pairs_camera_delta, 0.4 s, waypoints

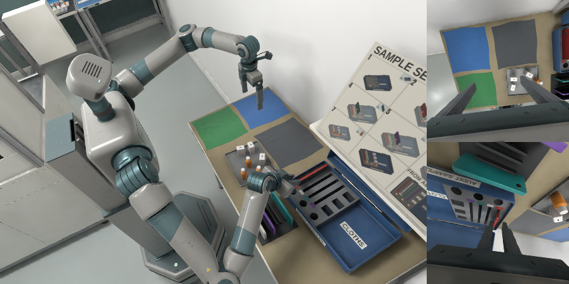R 330 154 1045, 68 7 73, -58 -56 59, 24. L 177 -201 1176, 18 62 77, 40 67 -63, 128. Base. Camera 1078, -18 -62 -77

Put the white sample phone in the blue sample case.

R: position x=-62 y=+43 z=-21 rotation rx=-5.3 ry=-18.1 rz=-22.3 | L: position x=+0 y=+0 z=+0 rotation rx=+0.1 ry=+0.0 rz=-0.1 | base forward=+0 left=+0 turn_left=+0.0
